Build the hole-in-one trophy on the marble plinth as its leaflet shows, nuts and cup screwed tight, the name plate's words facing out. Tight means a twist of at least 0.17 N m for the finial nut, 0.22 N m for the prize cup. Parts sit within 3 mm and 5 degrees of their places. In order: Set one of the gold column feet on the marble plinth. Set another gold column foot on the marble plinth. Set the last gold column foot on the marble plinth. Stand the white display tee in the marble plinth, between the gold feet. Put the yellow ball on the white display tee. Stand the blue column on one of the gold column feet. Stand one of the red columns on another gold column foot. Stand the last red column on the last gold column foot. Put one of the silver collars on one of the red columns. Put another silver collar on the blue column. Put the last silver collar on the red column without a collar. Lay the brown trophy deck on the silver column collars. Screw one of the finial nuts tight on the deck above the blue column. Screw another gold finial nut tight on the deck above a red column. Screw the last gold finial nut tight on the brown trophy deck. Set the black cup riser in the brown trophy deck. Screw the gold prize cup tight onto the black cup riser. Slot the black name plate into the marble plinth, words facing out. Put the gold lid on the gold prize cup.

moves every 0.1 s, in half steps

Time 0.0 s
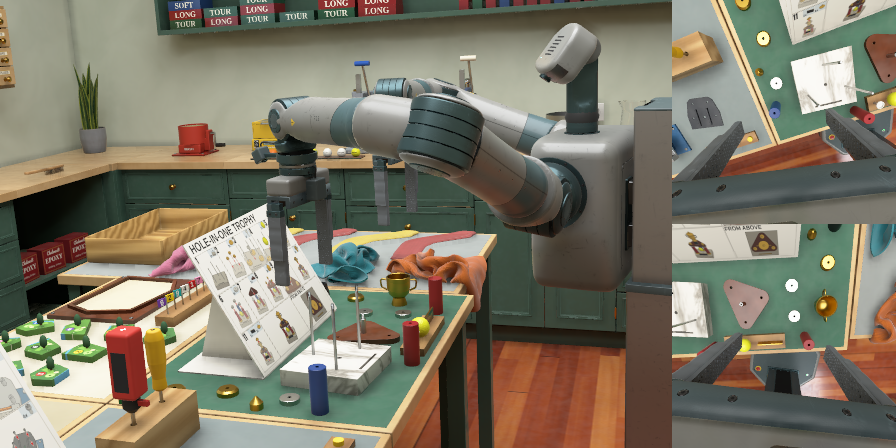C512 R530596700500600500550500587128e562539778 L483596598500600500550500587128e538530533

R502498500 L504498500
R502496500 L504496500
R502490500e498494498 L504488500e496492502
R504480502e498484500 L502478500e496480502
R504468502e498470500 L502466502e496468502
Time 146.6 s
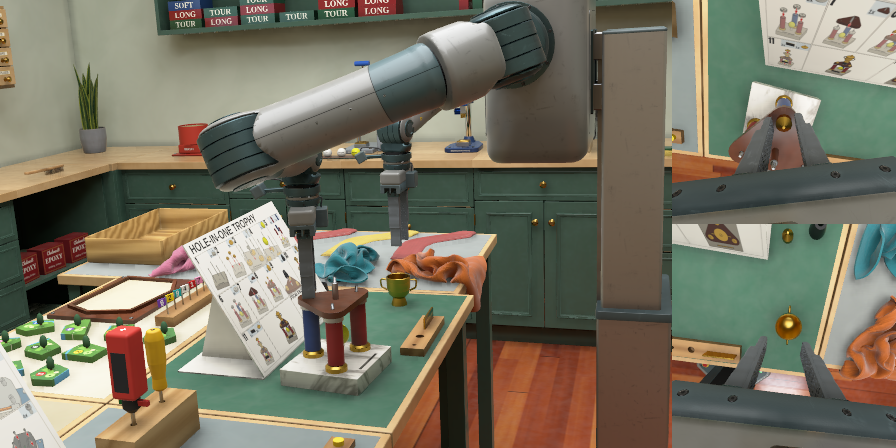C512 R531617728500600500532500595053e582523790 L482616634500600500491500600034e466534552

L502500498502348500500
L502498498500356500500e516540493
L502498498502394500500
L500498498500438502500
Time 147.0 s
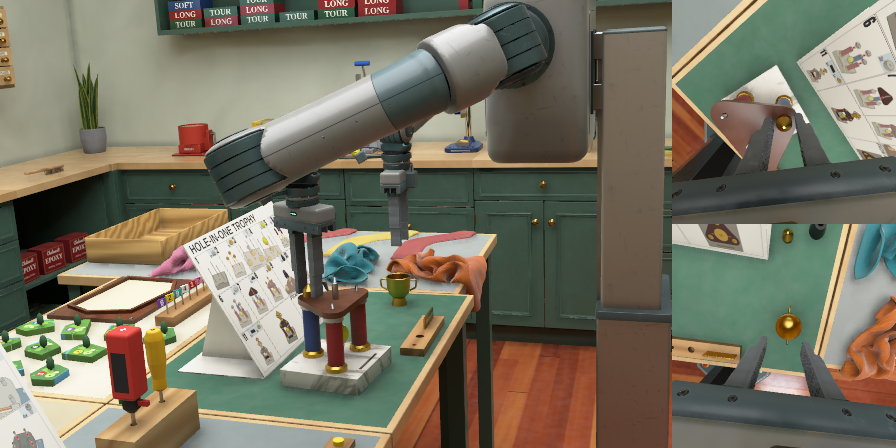C512 R531617728500600500532500595053e582523790 L482616634500600500428500569034e469541551

hold
hold
hold
hold
L502498498500502500466
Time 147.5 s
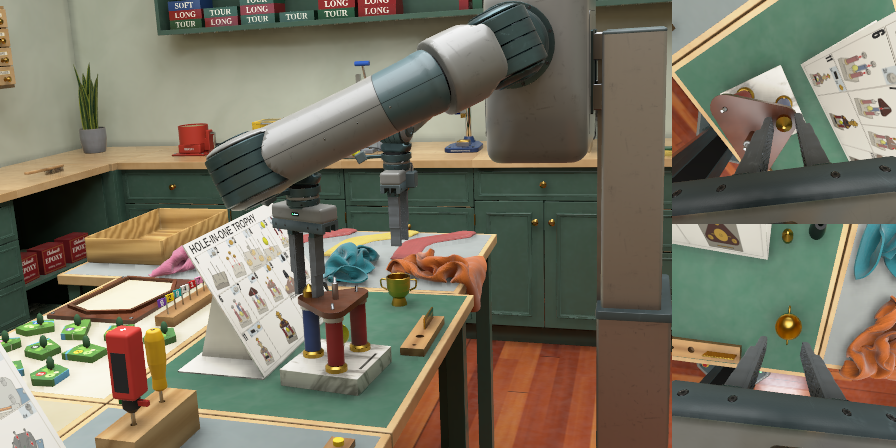C512 R531617728500600500532500595053e582523790 L482616634499600500423500564034e469541551

L502498498500510500500
L502498498500546500500
L502498498500590500500e489472504
L502498498500624500500
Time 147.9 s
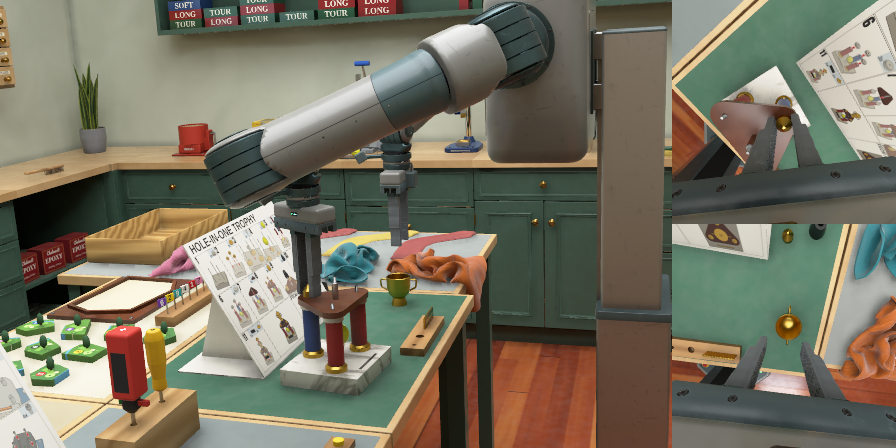C512 R531617728500600500532500595053e582523790 L482616634499600500437500578024e468540551

L502498498500642498500
L502498498500646498500e484458509
L502498498500648498500
L502498498500648500500
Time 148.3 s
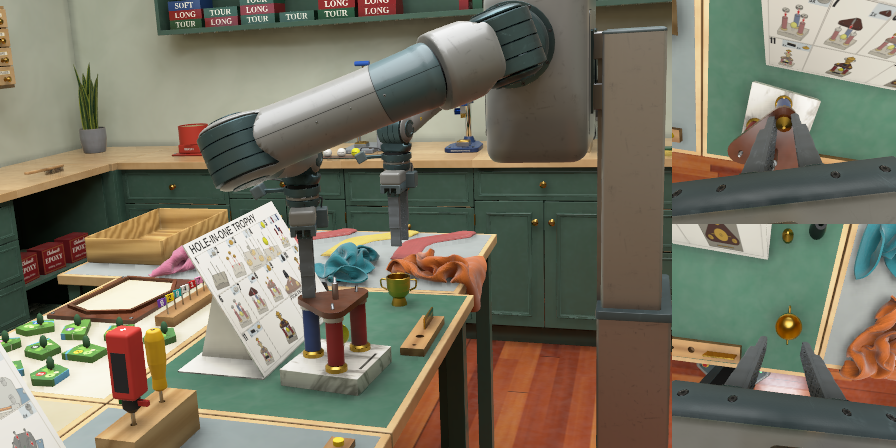C512 R531617728500600500532500595053e582523790 L482616634500600500510500600024e466534552

L502498498500650500500e485458514
L502498498500650500500
L502498498500650500500
L502498498500648500500e488460518
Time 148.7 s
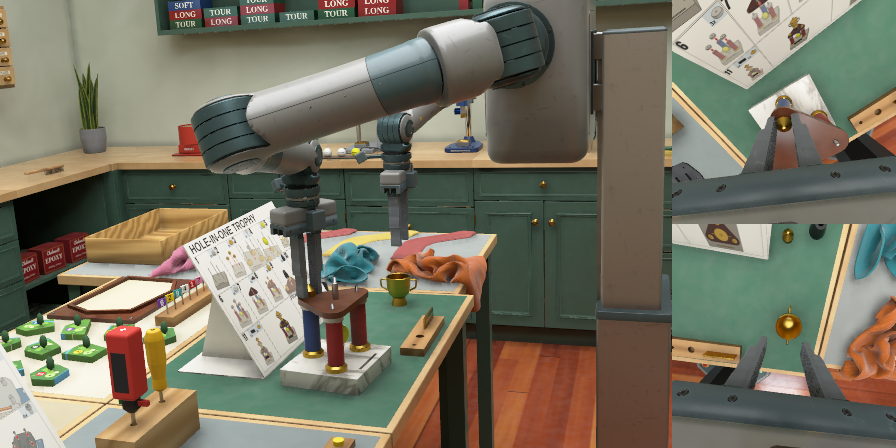C512 R531617728500600500532500595053e582523790 L482616634500600500579500561024e464527554

L502498498500648500500
L502498498500648500500e488454520
L502498498500650500500
L502498498500650500500
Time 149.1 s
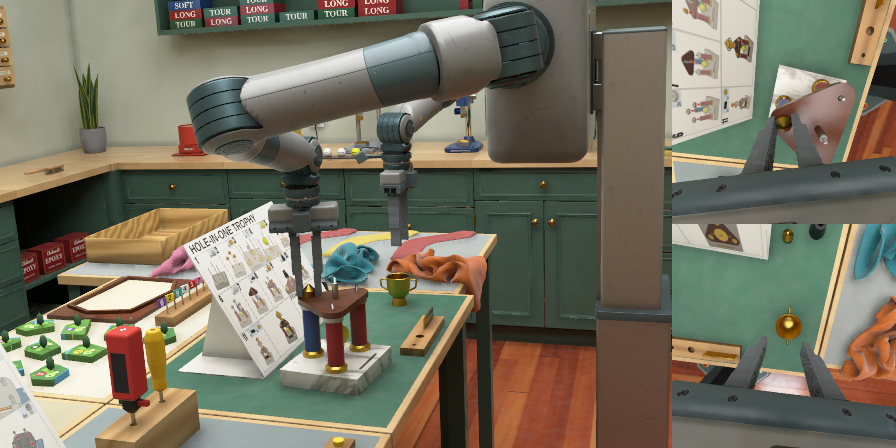C512 R531617728500600500532500595053e582523790 L482616634500600500599500485024e462521556

L502498498500650500500
L502498498500648500500e492460521
L502498498500648500500
L502498498500648500500
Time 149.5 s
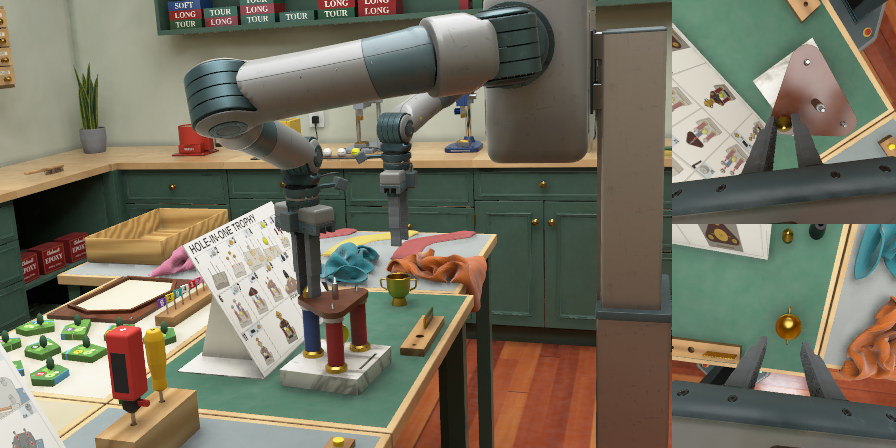C512 R531617728500600500532500595053e582523790 L482616634500600500557500418024e461514559

L502500498500650500500
L502500498500650500500e495464526
L502500498500650500500
L502500498500648500500
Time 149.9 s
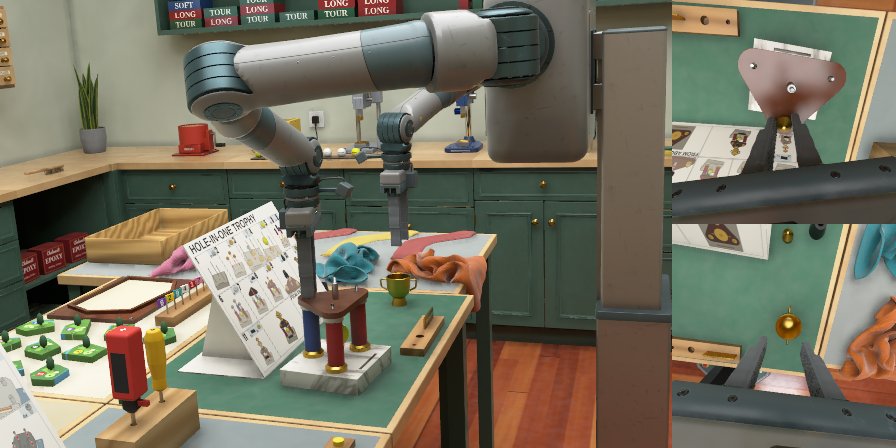C512 R531617728500600500532500595053e582523790 L482616634500600500479500402024e460509563

L502500498500648500500e495460528
L502500498500648500500
L502500498500650500500
L502500498500650500500
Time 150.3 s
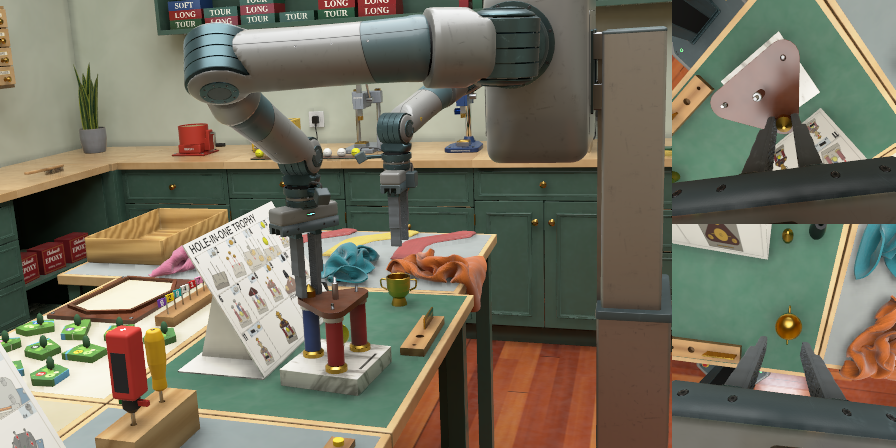C512 R531617728500600500532500595053e582523790 L482617634500600500415500448024e460502567

L502500498500642500500
L502500498500604500500
hold
L502500498500524500500
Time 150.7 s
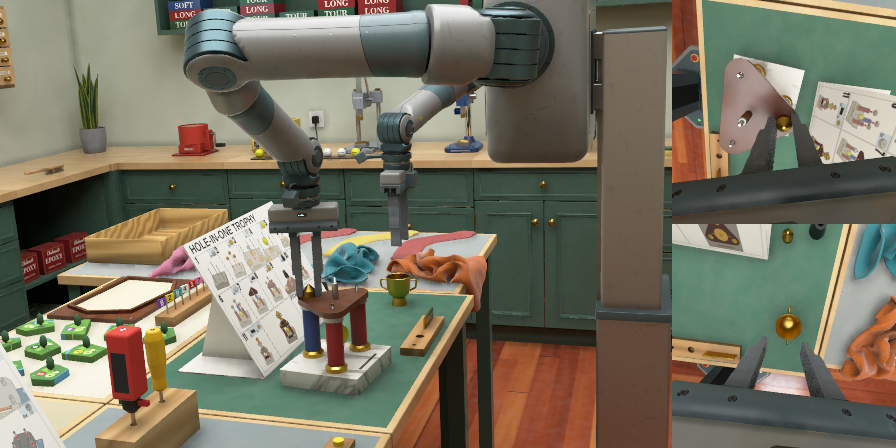C512 R531617728500600500532500595053e582523790 L482617634500600500400500509024e460498570

hold
hold
hold
L502498498500498500510
L502498498500490500500
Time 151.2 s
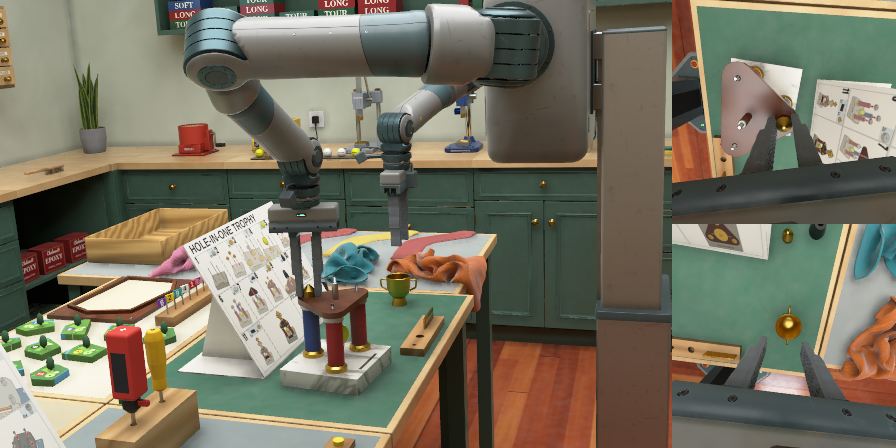C512 R531617728500600500532500595053e582523790 L482617634500600500401500512024e460498570

L502498498500452500500e500506500
L502500498500410500500
L500500498500374500500
L501500496500358500500
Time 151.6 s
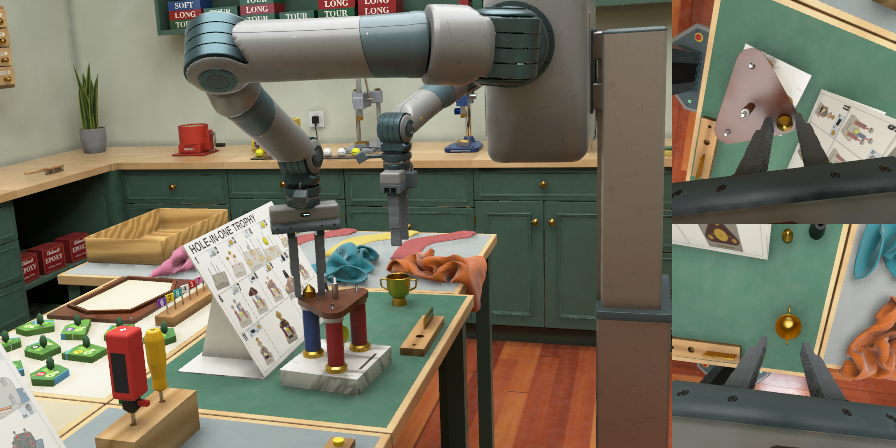C512 R531617728500600500532500595053e582522790 L482617634500600500403500475034e460500569

L500498498500352500500
L501498496500350500500
L500498498500350502500
L500500498500350502500e504542480
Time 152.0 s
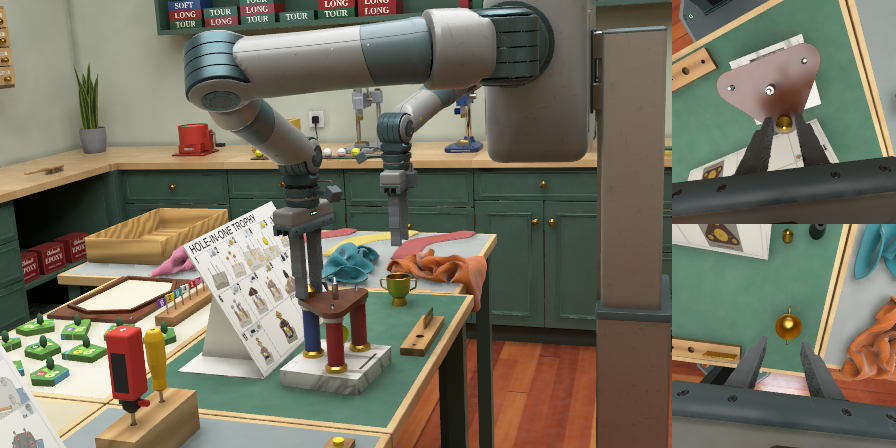C512 R531617728500600500532500595053e582522790 L482617634500600500451500413034e460507564

L502500498500350502500
L500500498500350500500
L503498496502350500500e506536479
L501498496502350500500
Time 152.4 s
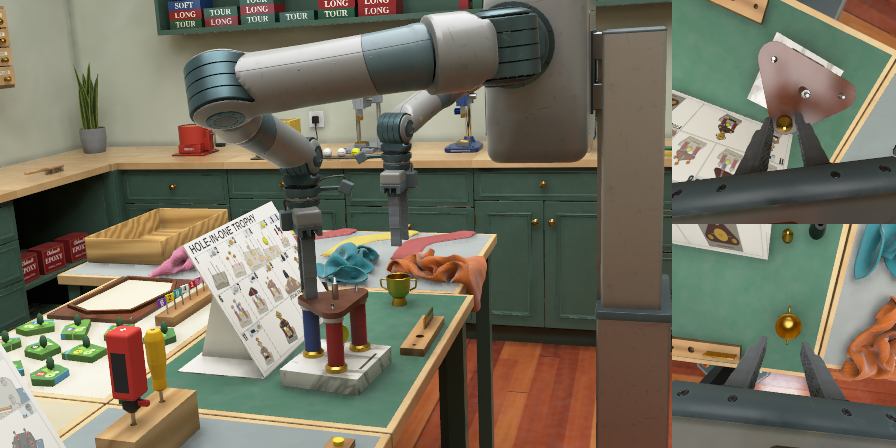C512 R531617728500600500532500595053e582523790 L482617634500600500531500405034e461513560

L503498496500350500500
L500500498500350500500
L502500498500350500500
L500500498500350502500e508540489
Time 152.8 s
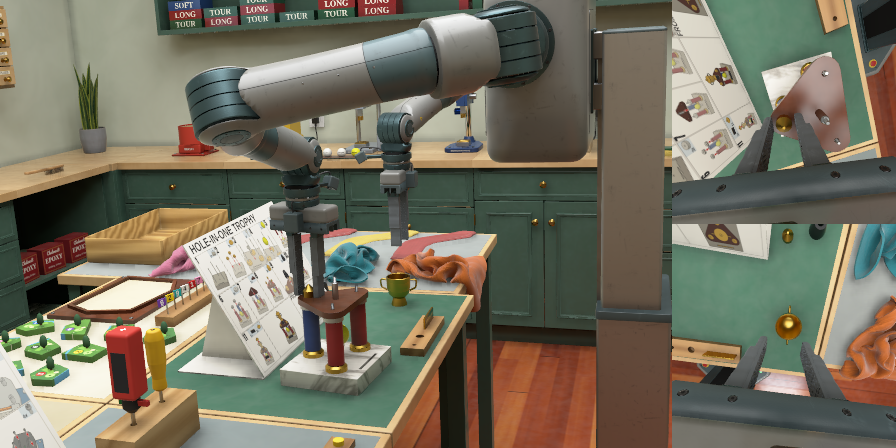C512 R531617728500600500532500595053e582522790 L482617634500600500590500457034e462519557

L502498498500350500500
L502498498500350500500
L502498498500348500500e510540488
L503500496500350500500
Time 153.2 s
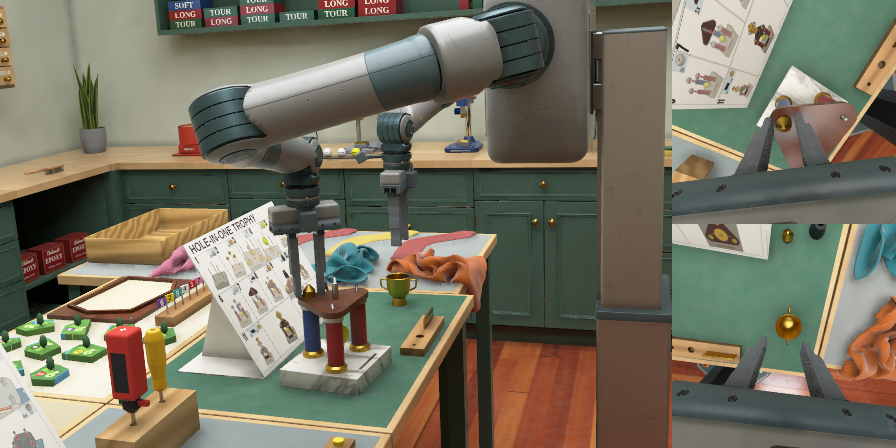C512 R531617728500600500532500595053e582523790 L482616634500600500593500537034e463525555

L500500498500350500500
L500500498500350500500e512540488
L500500498500350500500
L502498498500350500500
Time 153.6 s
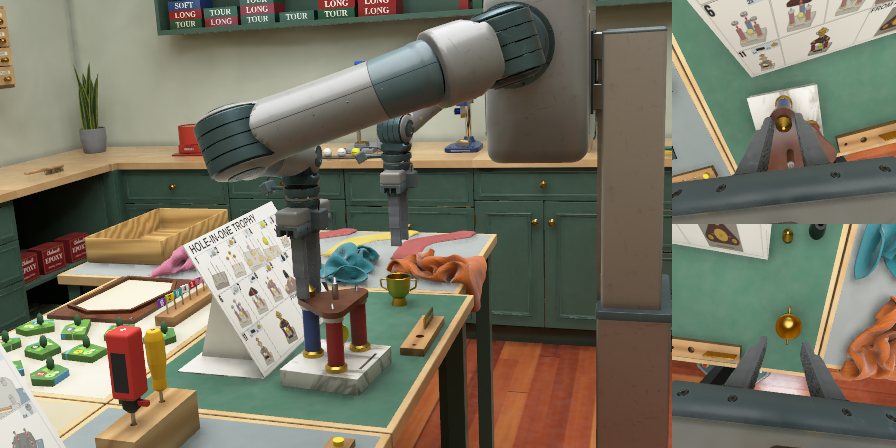C512 R531617728500600500532500595053e582523790 L482617634500600500536500593034e465532553

L502498498500350502500e514540492
L502498498500350502500
L502498498500350502500e514538490
L503500496502358500500
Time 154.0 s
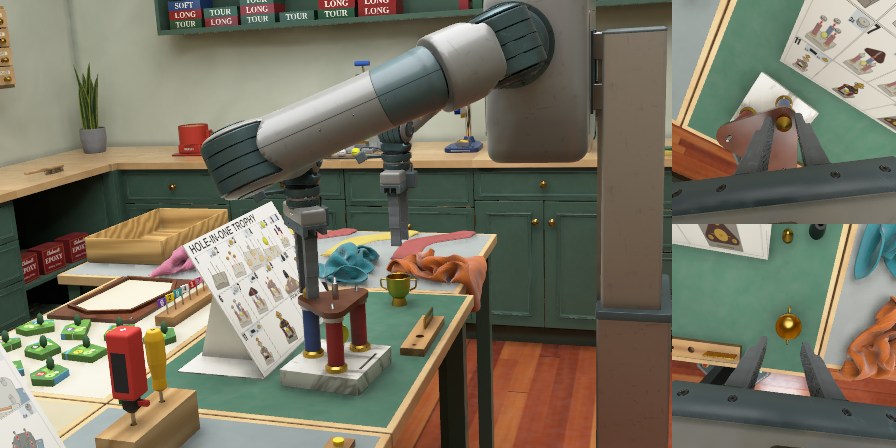C512 R531617728500600500532500595053e582523790 L482616634500600500456500590034e468538551

L501500496502394500500
hold
hold
hold
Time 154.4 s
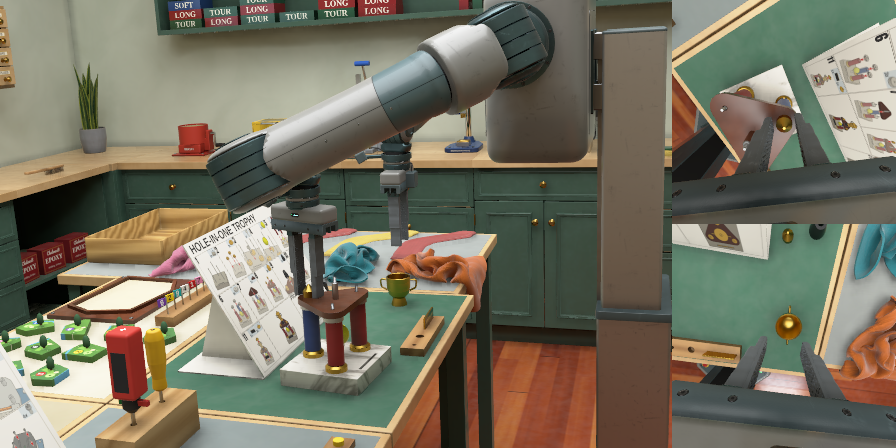C512 R531617728500600500532500595053e582523790 L482617634500600500421500561034e470542550

hold
hold
L502498498500500500466
L502498498500508500500
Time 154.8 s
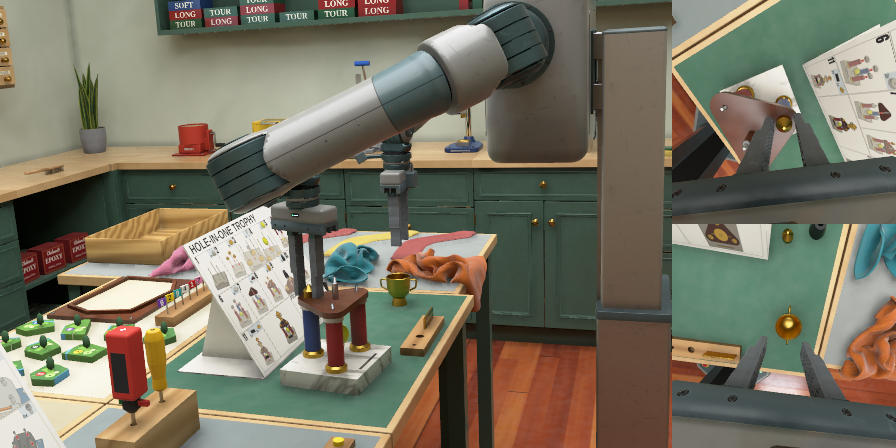C512 R531617728500600500532500595053e582523790 L482617634500600500421500561024e470542550

L502498498500546500500
L502498498500590500500e488472510
L502498498500626500500
L502498498500642500500e481454513
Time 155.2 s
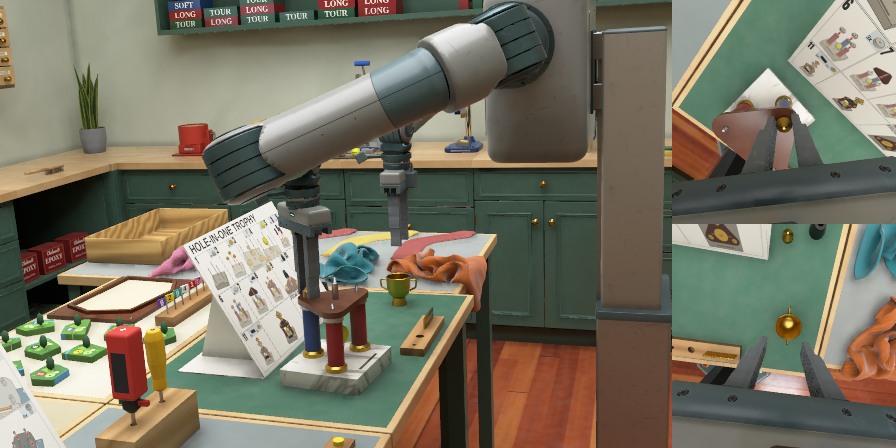C512 R531617728500600500532500595053e582523790 L482617634500600500456500590024e468539551

L502498498500648500500
L502498498500650500500
L502498498500650500500e485458515
L502498498500650500500
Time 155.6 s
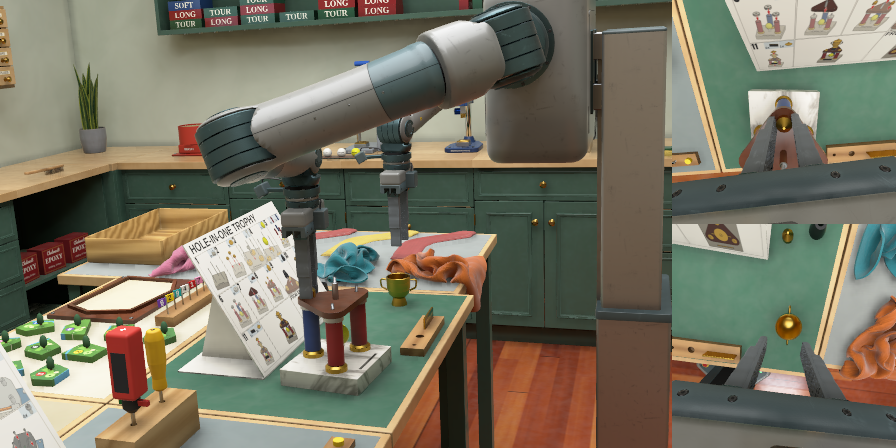C512 R531617728500600500532500595053e582523790 L482617634500600500536500593024e466533552

L502498498500650500500
L502498498500650500500e487458516
L502498498500650500500
L502498498500650500500
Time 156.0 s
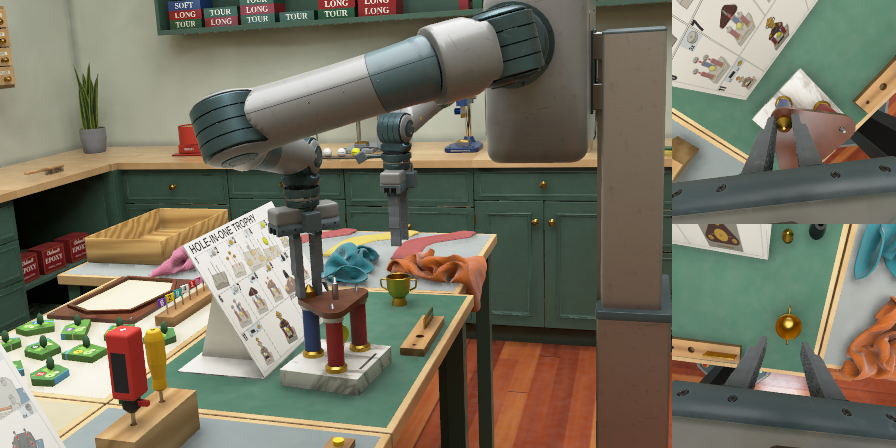C512 R531617728500600500532500595053e582523790 L482617634500600500593500538024e464526554

L502498498500650500500e488458518
L502498498500650500500
L502498498500650500500
L502498498500650500500e490458519
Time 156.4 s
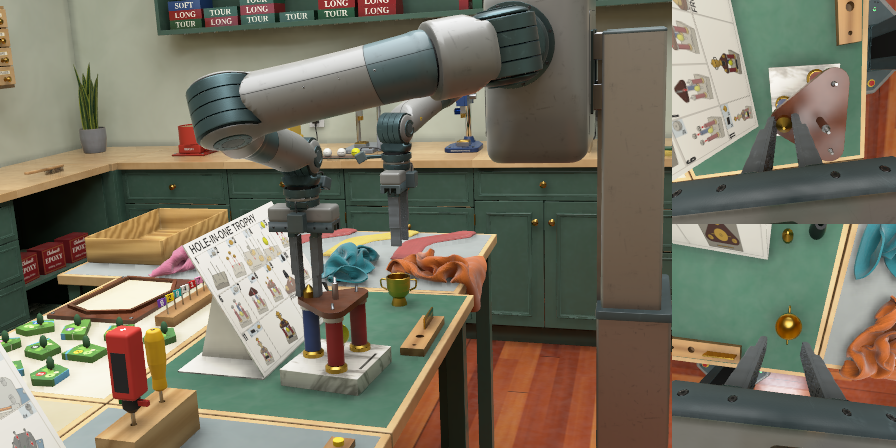C512 R531617728500600500532500595053e582523790 L482617634500600500591500458024e462520557

L502498498500650500500
L500498498500650500500
L500498498500650500500e494462523
L500500498500650500500
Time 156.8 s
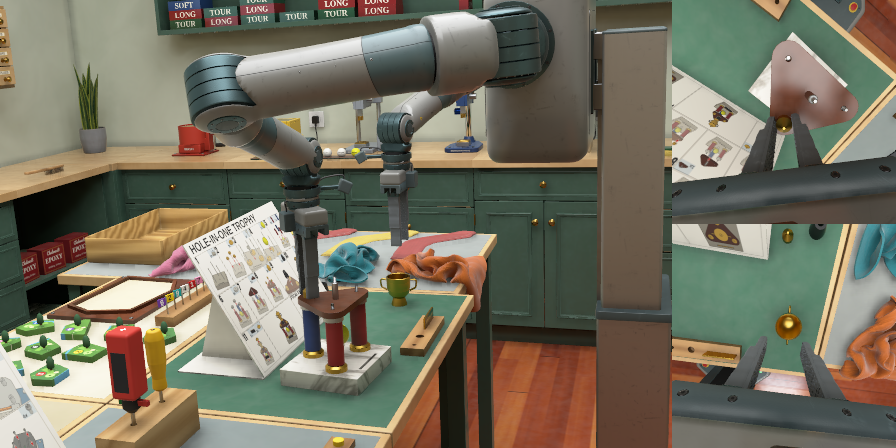C512 R531617728500600500532500595053e582523790 L482617634500600500531500405024e461514560

L500500498500650500500e494458523
L500500498500650500500
L500500498500650500500
L500500498500650500500e495458528
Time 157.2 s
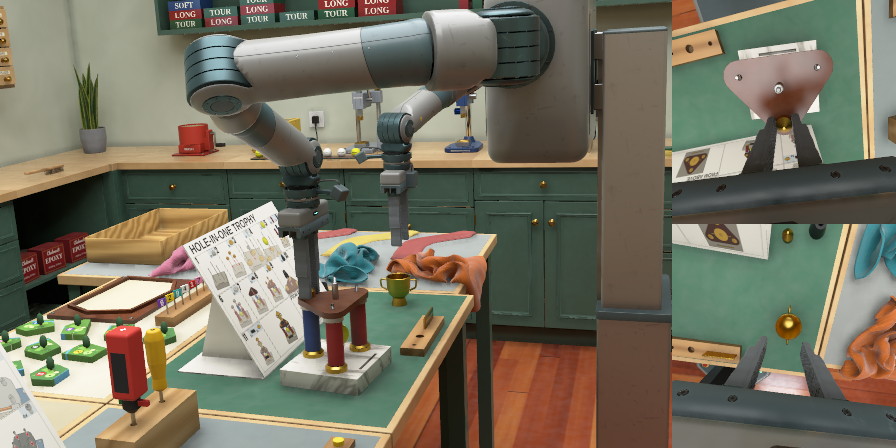C512 R531617728500600500532500595053e582523790 L482617634500600500452500412024e460507564

L500500498500650500500
L500500498500650500500
L502500500500650500500
L502500500500642500500
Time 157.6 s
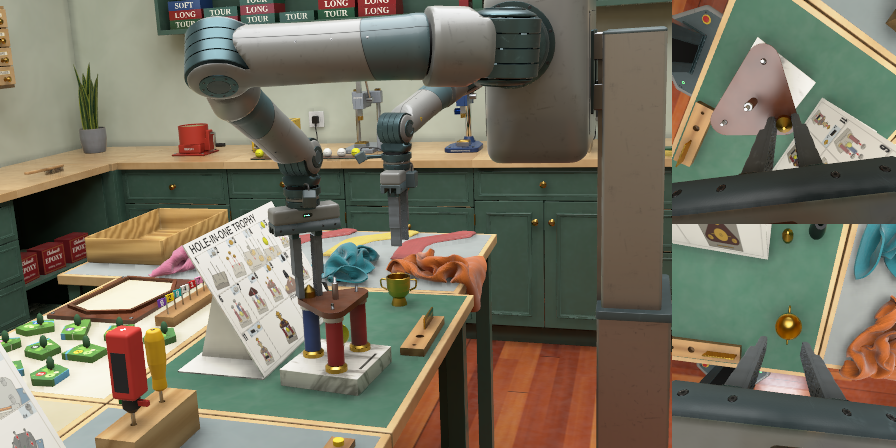C512 R531617728500600500532500595053e582523790 L482617634500600500403500475024e460501568

L502500500500604500500
L502500500500560500500
hold
hold
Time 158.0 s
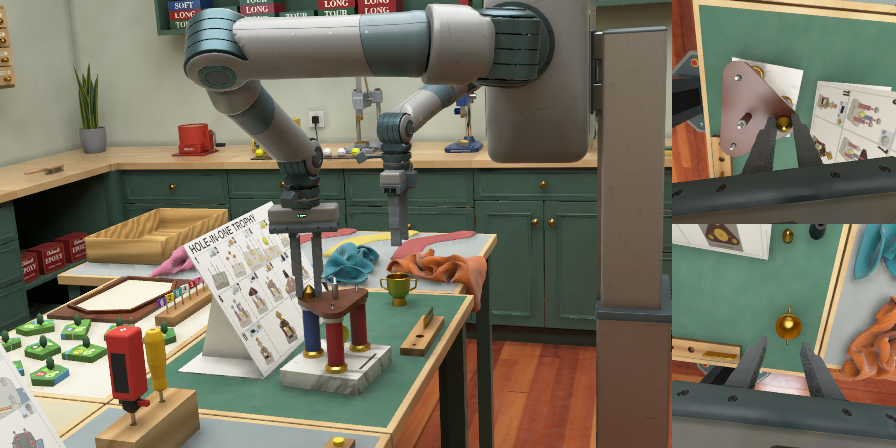C512 R531617728500600500532500595053e582523790 L482617634500600499401500511024e460498571

hold
hold
L502498498
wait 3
L502498498500498500510
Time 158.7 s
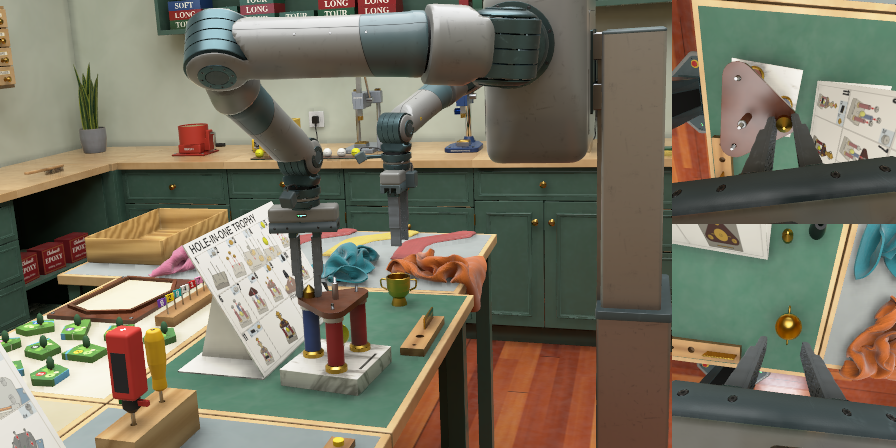C512 R531617728500600500532500595053e582523790 L482617634500600499401500511025e460498571

L502498500502492500509
L502500498502454500500
L500500498502412500500
L501500496500378500500
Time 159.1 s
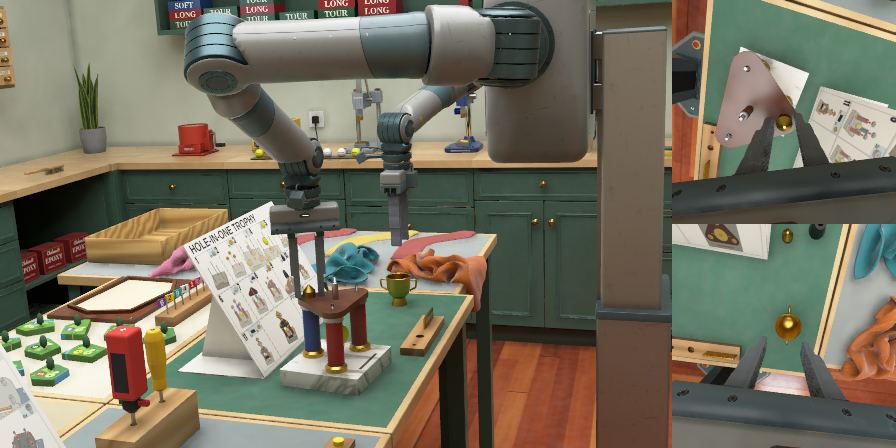C512 R531617728500600500532500595053e582523790 L482617634500600500401500484033e460500569

L501500496500362500500
L500498498500356500500e502536480
L502498498500354500500
L502498498500354500500
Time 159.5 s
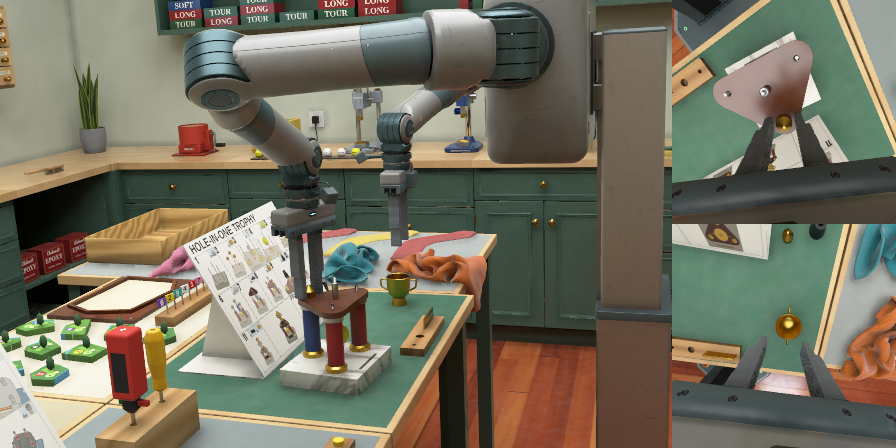C512 R531617728500600500532500595053e582523790 L482617634500600500441500419033e460505565

L503500496500356500500
L500500498502356502500
L501500496500354502500
L500498498500354502500e505538483
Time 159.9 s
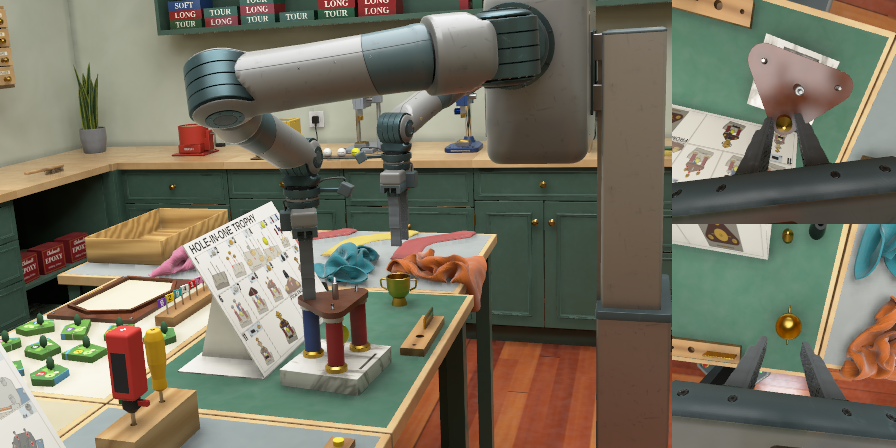C512 R531617728500600500532500595053e582523790 L482617634500600500516500401033e460512561

L502498498500354500500
L502498498500356500500
L502500498500356500500e507538483
L502500498500354500500
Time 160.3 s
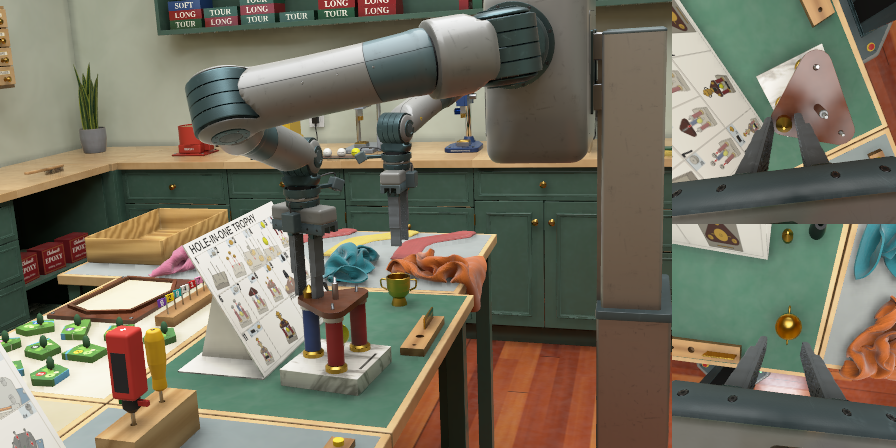C512 R531617728500600500532500595053e582523790 L482617634500600500582500442033e462518558

L500500498500362502500
L501498496500398502500
L503498496500442500500
L502498498
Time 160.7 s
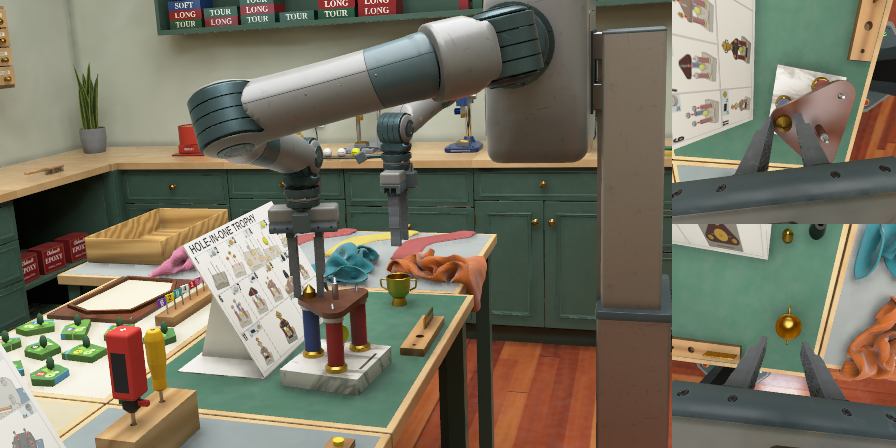C512 R531617728500600500532500595053e582523790 L482617634500600500600500492033e463523556

hold
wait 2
L500500498500500500467
L501500496500508500500
L501498496502540500500e497482507
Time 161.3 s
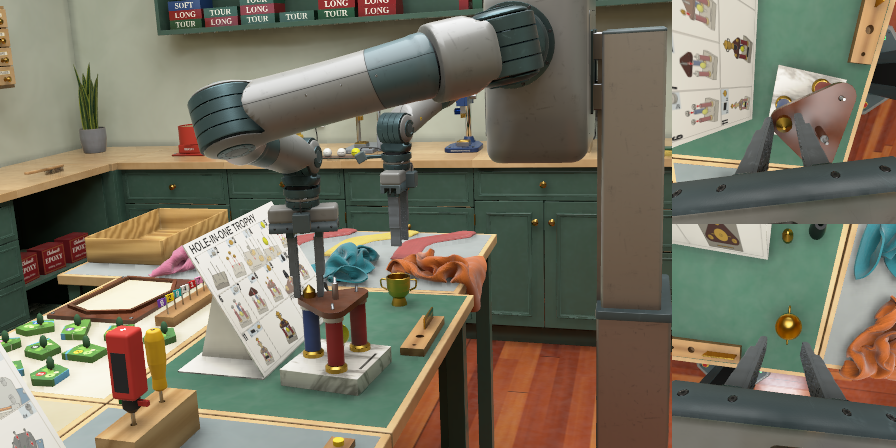C512 R531617728500600500532500595053e582523790 L482617634500600500600500493033e463523556

L502498498502578500500
L502498498502608500500
L502498498500622500500
L502498498500626500500
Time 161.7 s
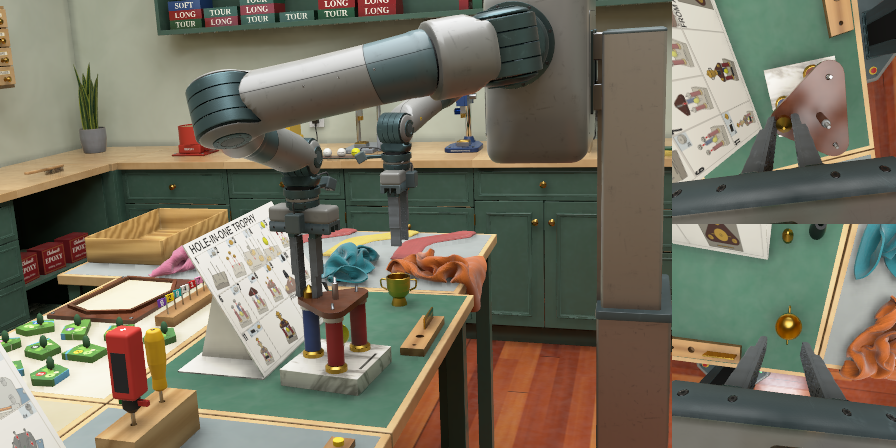C512 R531617728500600500532500595053e582523790 L482617634500600500585500447024e462519557

L502498498500628500500e492464519
L502498498500628500500
L502498498500628500500
L502498498500628500500
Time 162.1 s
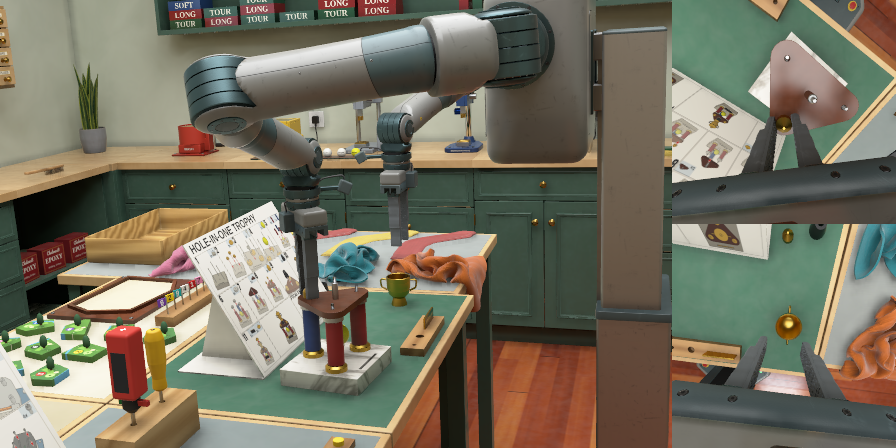C512 R531617728500600500532500595053e582523790 L482617634500600500531500405024e461513560

L500498498500628500500e496466524
L500498498500628500500
L500498498500622500500
L500498498500590500500
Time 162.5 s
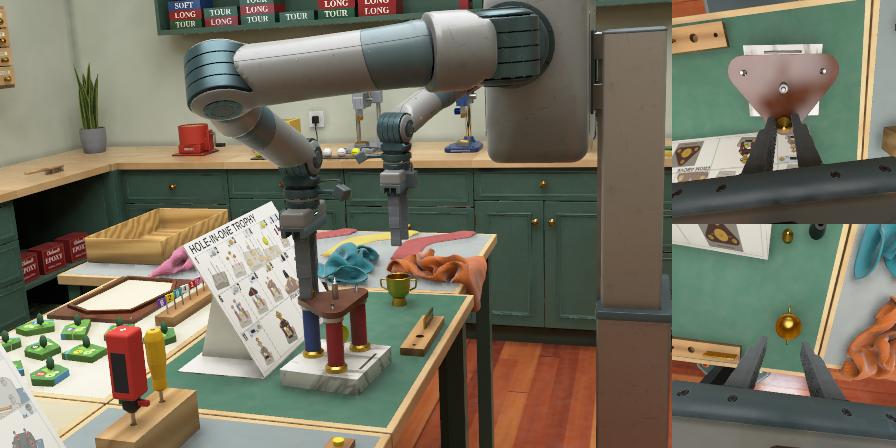C512 R531617728500600500532500595053e582523790 L482617634500600500463500407024e460508563

hold
hold
L502498498
hold
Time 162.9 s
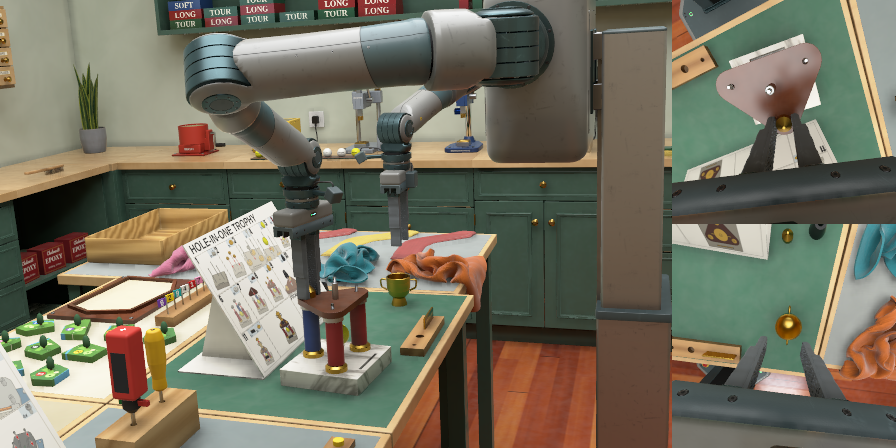C512 R531617728500600500532500595053e582523790 L482617634500600500444500417024e460507564

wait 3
L503498496
hold
hold
L503498496500534500500
L503498496500568500500e498480512
L503498496500596500500
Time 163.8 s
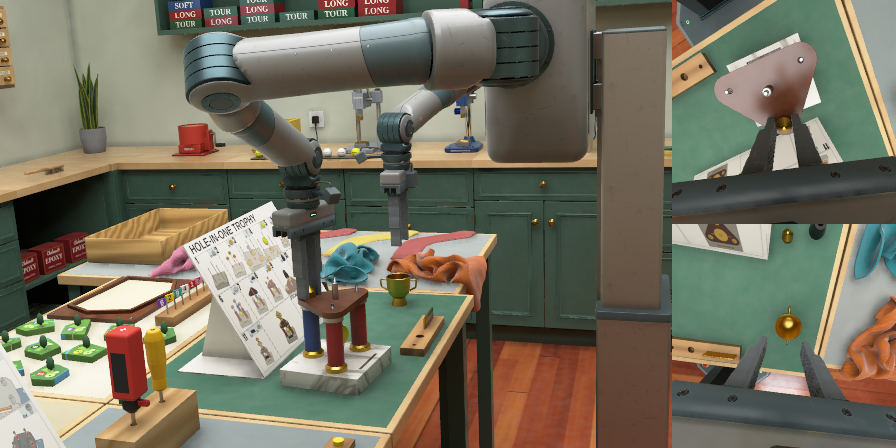C512 R531617728500600500532500595053e582523790 L482617634500600500434500425024e460506565

L502498498500600500500
L502498498500574500500
L502498498500544500500
hold
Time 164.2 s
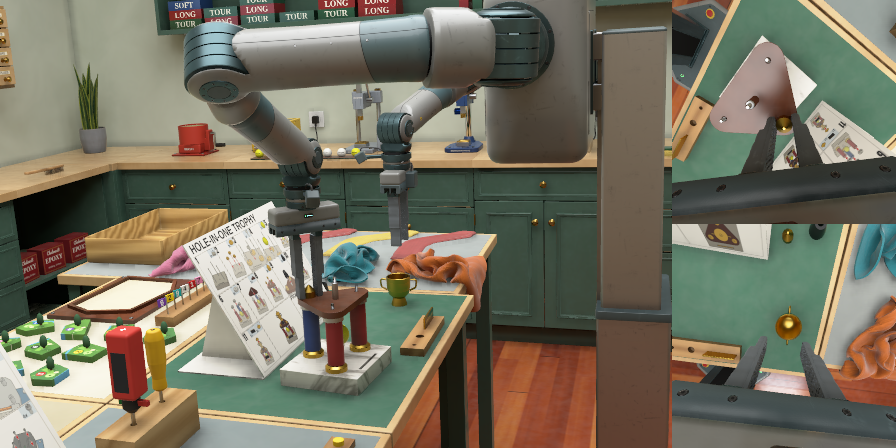C512 R531617728500600500532500595053e582523790 L482617634500600500408500461024e460502567

hold
hold
hold
L502498498500534500500e500488512
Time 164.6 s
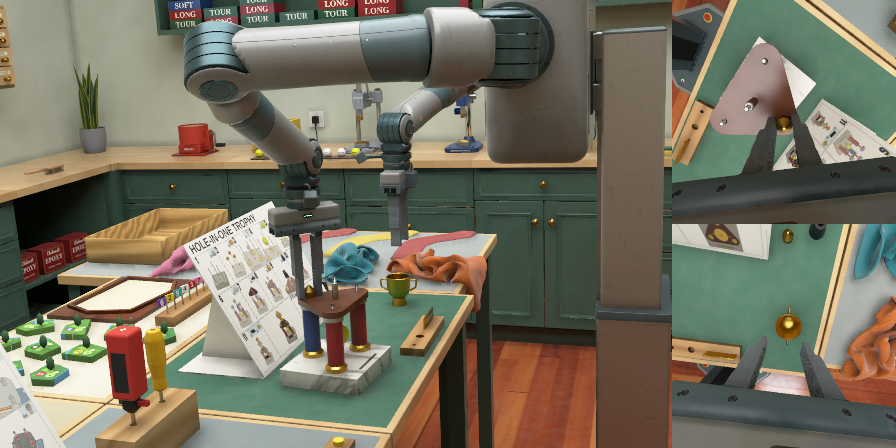C512 R531617728500600500532500595053e582523790 L482617634500600500407500463024e460502567

L502498498500566500500
L502498498500594500500
L502498498500598500500
L502498498500574500500
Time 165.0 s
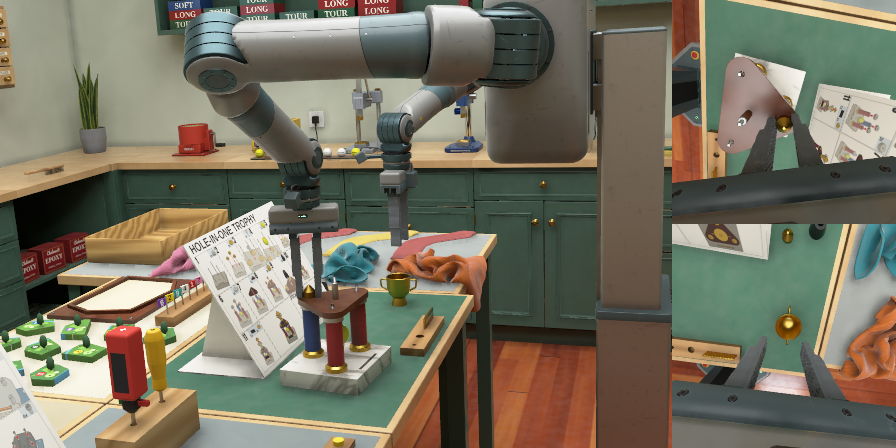C512 R531617728500600500532500595053e582523790 L482617634500600500400500508024e460499570

L503498496500544500500
hold
hold
hold
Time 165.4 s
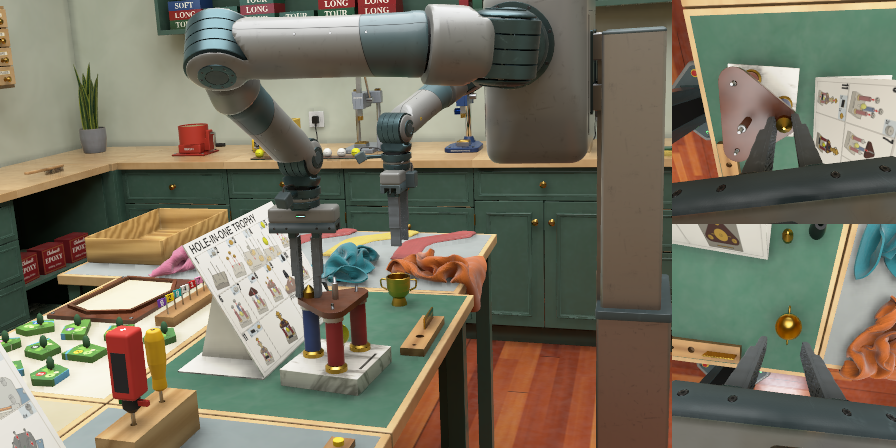C512 R531617728500600500532500595053e582523790 L482617634500600500402500521024e460498571

hold
L502498498500500500510
L502498498500500500509
hold
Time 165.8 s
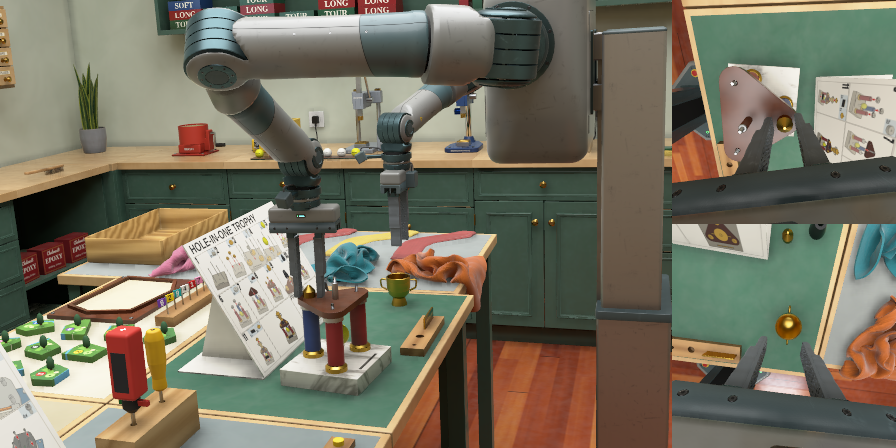C512 R531617728500600500532500595053e582523790 L482617634500600500402500521033e460498571

hold
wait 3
L503500496502456500500
L503500496502414500500e499518482
L503500496502376500500
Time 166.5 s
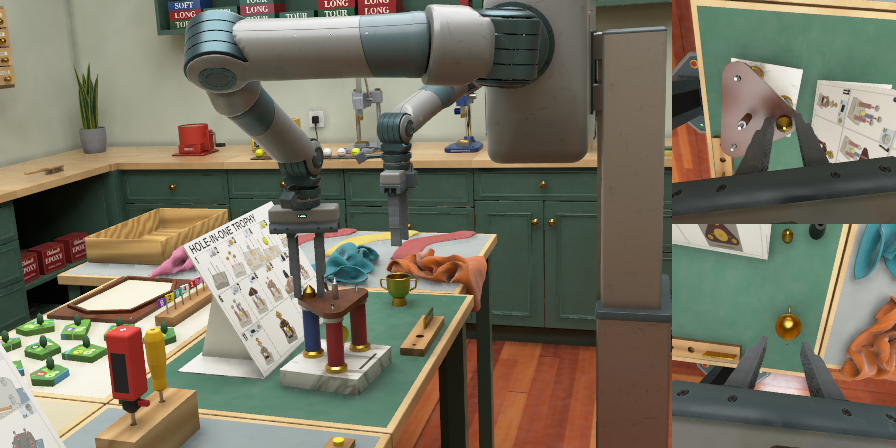C512 R531617728500600500532500595053e582523790 L482617634500600500400500504033e460499569

L501498496500362500500
L500498498500358500500
L500498498500358500500
L502500498500356500500
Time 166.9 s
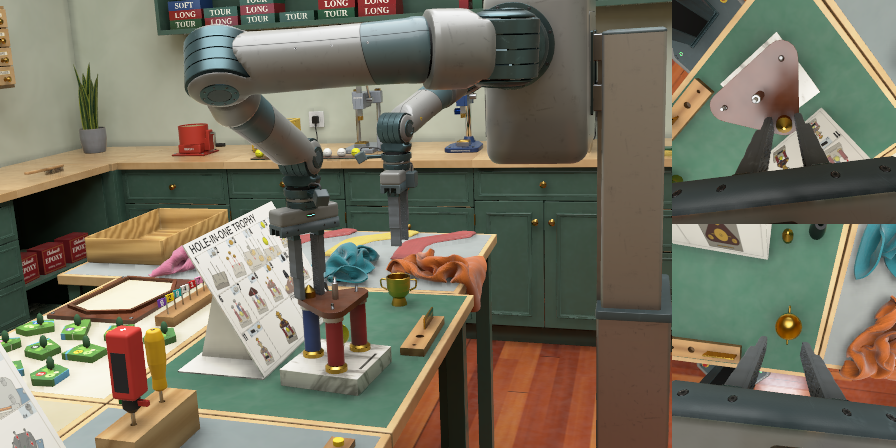C512 R531617728500600500532500595053e582523790 L482617634500600500425500434033e460505565

L502500498500356500500
L502500498500356500500e503534482
L501500496500364502500
L500498498500400502500
